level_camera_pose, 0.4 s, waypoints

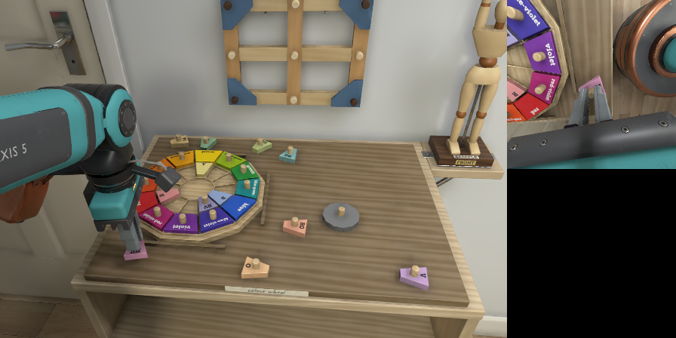R -212 476 459, 0 100 0, 2 0 -100, 11. Camera 541, -2 60 80, 100 4 0
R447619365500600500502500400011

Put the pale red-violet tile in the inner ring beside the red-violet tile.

R452611379500600500467500406000
